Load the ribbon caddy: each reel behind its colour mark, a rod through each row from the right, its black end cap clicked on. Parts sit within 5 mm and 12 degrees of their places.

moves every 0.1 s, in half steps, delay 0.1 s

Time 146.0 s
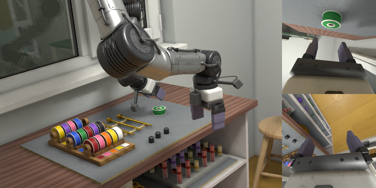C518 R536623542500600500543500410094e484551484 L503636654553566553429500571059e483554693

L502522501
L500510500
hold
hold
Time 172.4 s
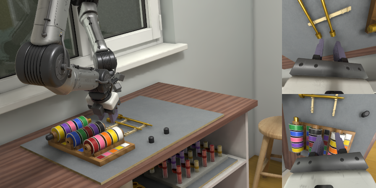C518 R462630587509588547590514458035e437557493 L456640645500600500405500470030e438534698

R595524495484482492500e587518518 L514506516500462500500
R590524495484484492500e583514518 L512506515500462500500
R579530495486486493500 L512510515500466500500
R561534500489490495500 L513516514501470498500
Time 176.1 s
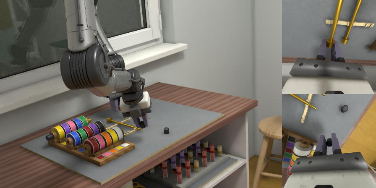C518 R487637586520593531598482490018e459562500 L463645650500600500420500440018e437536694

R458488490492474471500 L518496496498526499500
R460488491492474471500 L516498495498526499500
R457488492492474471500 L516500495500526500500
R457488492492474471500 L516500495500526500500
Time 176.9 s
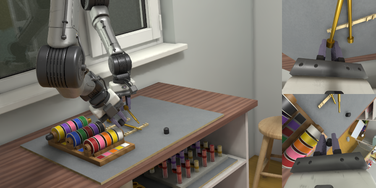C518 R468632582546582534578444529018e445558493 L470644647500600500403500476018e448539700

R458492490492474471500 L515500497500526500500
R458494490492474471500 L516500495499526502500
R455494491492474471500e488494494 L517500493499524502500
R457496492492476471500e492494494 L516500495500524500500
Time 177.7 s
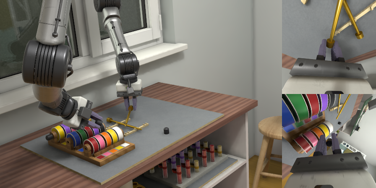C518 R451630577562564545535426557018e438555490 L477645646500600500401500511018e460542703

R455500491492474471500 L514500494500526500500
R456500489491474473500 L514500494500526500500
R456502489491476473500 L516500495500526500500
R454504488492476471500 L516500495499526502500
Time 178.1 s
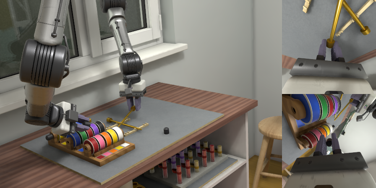C518 R440629574565552555503425566018e436555490 L480645644500600500406500533018e466544704

R454504490492474471500 L516500495499526502500
R454504488492474471500 L516500495500526500500
R454506490494474472500 L516500495500526500500
R454508490492474471500 L516500495500524500500
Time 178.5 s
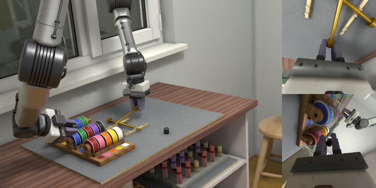C518 R431630572564543564478430569018e435555492 L483645644500600500413500549018e472545704

R456510489492474471500 L516502495500524500500
R454516490491476473500 L513502496498522499500
R457532496492478476500 L509500496497518501500
R462546503493480478500 L506500496499514502500
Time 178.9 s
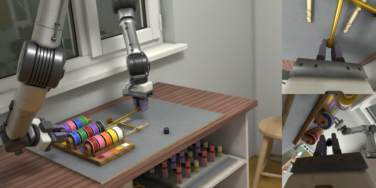C518 R420633569558533574449443565018e433557496 L487645642500600500424501565018e477546704

R479552510497486485500 L505502496500510500500
R494550512 L505504496500508500500
R501538512498498499500 L500502496
R501522507 L498502495500502500500
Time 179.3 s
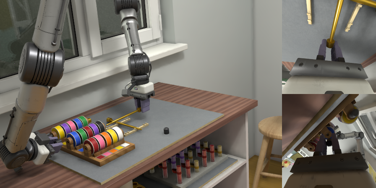C518 R417644571555529579439449561018e429560512 L488646642500600500429500570018e479546703

R502510501 L497502496500502500500
hold
R500502500
hold
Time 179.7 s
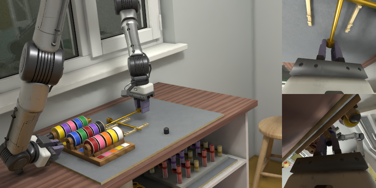C518 R417646572554530579439450561018e428561517 L488646641500600500430500571018e479547703

hold
L493500492
L485500486
L480500481
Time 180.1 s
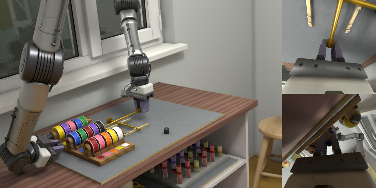C518 R417646572554530579439450561018e428561518 L487646640500600500430500571018e479547702

L480498481
L478498477
L473500473
L467500468
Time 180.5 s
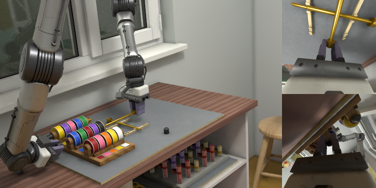C518 R417646572554530579439450561018e428561518 L482646635500600500430500571018e476549700

L463498463
L459498461
L457500460
L457500460
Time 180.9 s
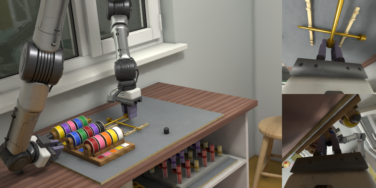C518 R417646572554530579439450561018e428561518 L474646628500600500430500571018e471551694

L460500459
L461498462
L463498463
L466500469
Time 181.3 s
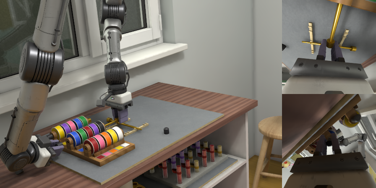C518 R417646572554530579439450561018e428561518 L466646619500600500430500571018e465554688

L473500473
R504500505 L478500477
R511500510 L479498480
R514500512 L479498480
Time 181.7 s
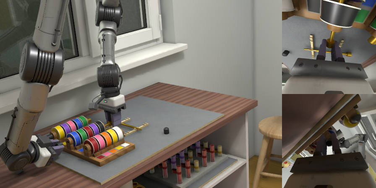C518 R417646573554530579439450561018e428561517 L460646613500600500430500571018e461555683

R512500511 L479500480
R511500510 L482500482
R511500510 L487498486
R511500510 L491500491
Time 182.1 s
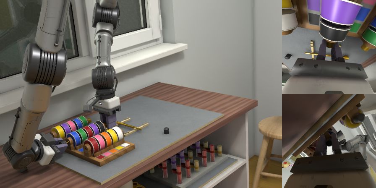C518 R420646575554530578439450561018e430562517 L456646610500600500430500571018e459556679

R512500513 L489500490
R508500511 L489500490
R513500514 L488498489
R516500517 L485496486
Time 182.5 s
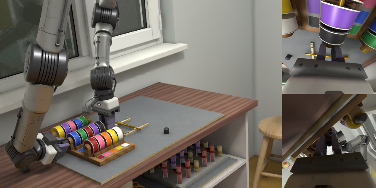C518 R421646576554530579439450561018e431562516 L455647609501600501430500571018e458556677

R519500521 L483496485
hold
hold
hold
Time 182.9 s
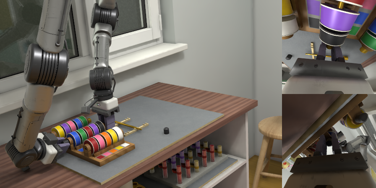C518 R421646576554530579439450561018e431562516 L455647609502600501430500571018e457557677

R512500513 L489496490
R505500507 L494496495
R502500505 L496496498
R499500502500500500510 L498498499496500503510
R499500502500500500507 L500500500499500502507
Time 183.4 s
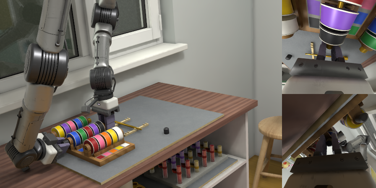C518 R421646576554530578439450561018e431562516 L455646609501600500430500571018e458556677

hold
hold
hold
hold
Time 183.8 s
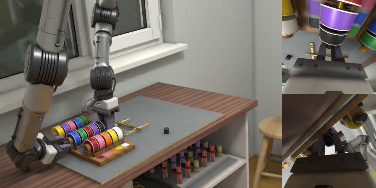C518 R421646576554530578439450561026e431562517 L455646609500600500430500571018e458556677

hold
hold
hold
hold
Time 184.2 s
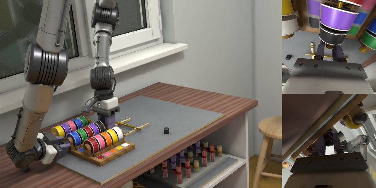C518 R421646576554530578439450561025e431562517 L455646608500600500430500571025e458556677

R498500499
R494502495496498503500 L506500505
R488502489492494507500 L512500513
R485504486490492511500 L515500514
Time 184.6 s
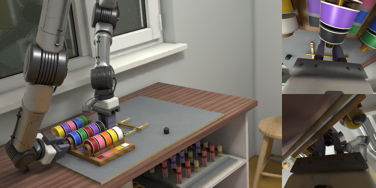C518 R420646576553532578439450562025e431562516 L456646609500600500430500571025e458556678

R482504486490490511500 L512500511
R480506486490490511500 L511500510
R482504486490492511500 L507500508
R488502489492494507500
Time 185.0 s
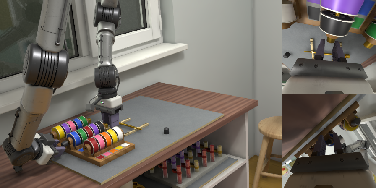C518 R416647572545542579439450561025e432561508 L458646612500600500430500571025e460556680

R492502494495496504500
hold
hold
R500500500500500500481 L500500500500500500481
hold
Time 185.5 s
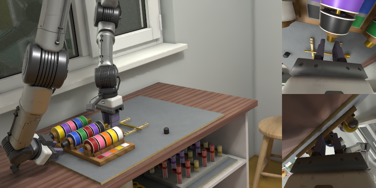C518 R415647571542546579439450561025e433560505 L459646612500600500430500571025e460556681

hold
hold
hold
hold
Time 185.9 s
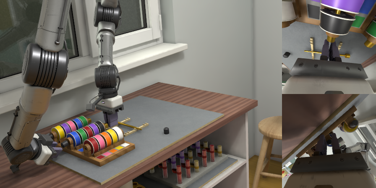C518 R415647571542546579439450561013e433560505 L459646612500600500430500571002e460556681

hold
hold
hold
R503500504 L496500498
R506500505 L494500495
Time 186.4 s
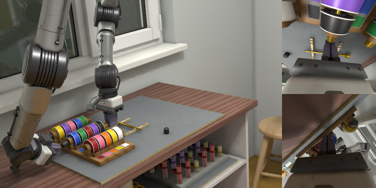C518 R415647571542546579439450561002e433560505 L459646612500600500430500571002e460556681

R506500505 L494500495
R504500505 L496500495
R505500507 L494500495
R509500509 L491500491
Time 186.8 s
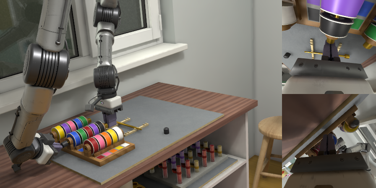C518 R416647572542546579439450561002e433560505 L458646611500600500430500571002e459556680

R511498510 L488500487
R517498515500500500500 L485500486
R521500520 L482500482
R525502522 L479500480
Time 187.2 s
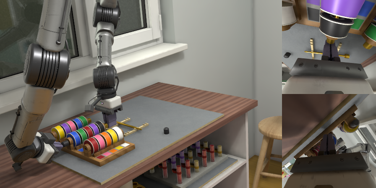C518 R416647573541547579439450561002e434560504 L458646611501600501430500571002e459556679

R528502525 L478500477
R529500526 L476500477
R531500527
hold
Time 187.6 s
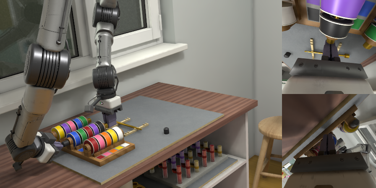C518 R416647573540547579439450561002e434560504 L458646611502600502430500571002e459556679

hold
hold
R521502520 L482500482
R513502514 L487500486
R505502507 L493500492
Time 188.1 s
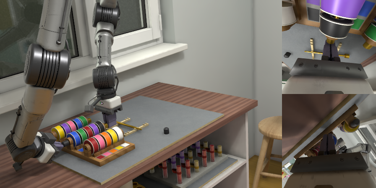C518 R417647573541547579439450561002e434560504 L458646611501600502430500571002e459556679

R498502499 L499500497
R494502495 L502500501
R491498491 L504498505
R487486486 L509488509
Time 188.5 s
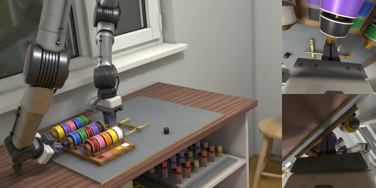C518 R416647572541546579439450561002e433560505 L458646611500600500430500571002e459556680

R487470482 L513476514500498500500
R498446481498502504500 L510472521500488500500
R518428487495506509533 L504478527500476500500
R546438503491510518500 L498486526500468500500
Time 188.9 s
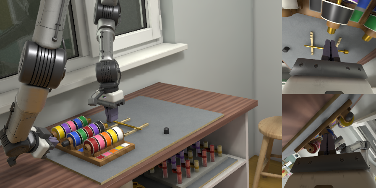C518 R415639569541548578441450563002e433557497 L460642615500600500425500567002e460554684

R566462520489514526500 L494492524500466500500
R578482531487518529500 L494494524500464500500
R580490532485518530500 L494496524500464500500
R576492532486518531500 L491496522500466500500
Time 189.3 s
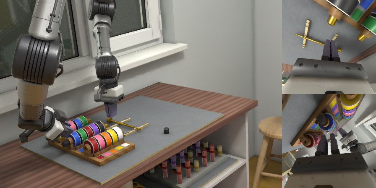C518 R429632573539562568458446573017e434551484 L459640620500600500411500545002e455550689

R576492532487518529500 L493498523500466500500
R577496530487518529500 L493498523500464500500
R579498529486518531500 L494498524501464498500
R578500528486516531500 L493500523501466498500
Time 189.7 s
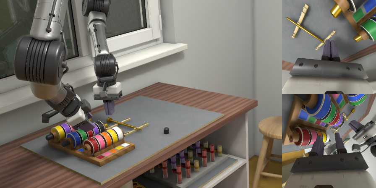C518 R445630580532576556480447583035e436552484 L457639625500600500402500520002e449546691

R577502526484516532500 L493500523500466500528
R577504526484516532500 L493500523500464500500
R577506526485518533500 L494502521500464500500
R576508523486518531500 L491502522500466500500
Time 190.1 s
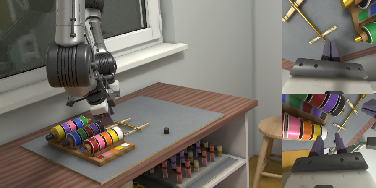C518 R462630586519588544502455589035e451557490 L455639630500600500400500494002e444542692

R577508521485518530500 L494502521500466500500
R576510523485518530500 L493504523500464500500
R577512521485516533500 L493504523500464500500
R576514519485516533500 L493504523500466500500
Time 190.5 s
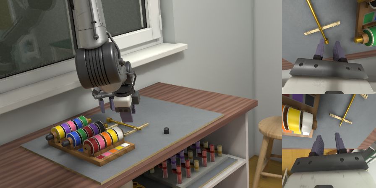C518 R478632592503595532523468592035e467561499 L454640635500600500405500468030e438538692

R578514519486518531500 L494506521500466500500
R577514521485518530500 L494506521500464500500
R577512521485518530500 L492508520500466500500
R572516521487516529500 L492512520500468500500
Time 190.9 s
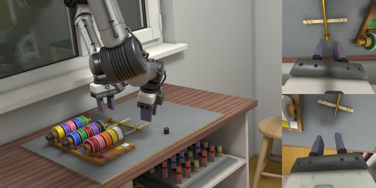C518 R495635596484596522540486590035e481562510 L452641639500600500417500445030e433535691

R562522518490514524500 L495516518500472500500
R542530515492510516500 L495520513500480500500
R520536513495506509500 L495524509500488500500
R505532507 L498522504500494500500
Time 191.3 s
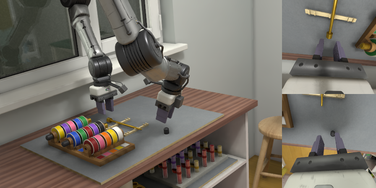C518 R506641600471594517550499587035e491561523 L451645643500600500428500431030e430534689

R500520504 L500516500
R500510500 L501508498
hold
hold
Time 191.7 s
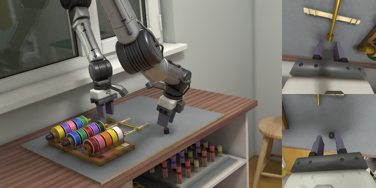C518 R507644601470594517550500586035e491562527 L451648643500600500429500429030e431535687

L500500500
R499502502 L500502500
R495512509 L504510497
R493522514 L505520496500498500500
R495528513 L504526497
R499532506 L500526500
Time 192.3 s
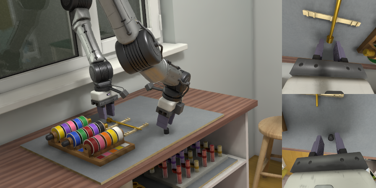C518 R506647602470594517550500586035e491562530 L452650643500600500429500429030e432537686

R499526502 L501520498
R500518500 L500512500
L500506500
hold
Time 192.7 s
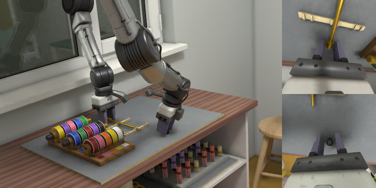C518 R506652603470594517550500586035e490562535 L452654642500600500430500429030e433540683

R500500500
R498500499500500500475 L500500500500500500479
L500500500
R500500500
hold
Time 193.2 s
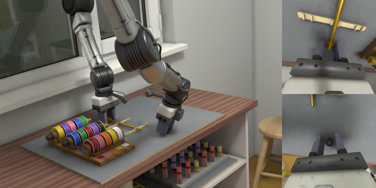C518 R506653603471594518550500586031e490562535 L452655643500600500430500429030e433540683

hold
hold
R500496500 L500498500
R500482500 L500486500
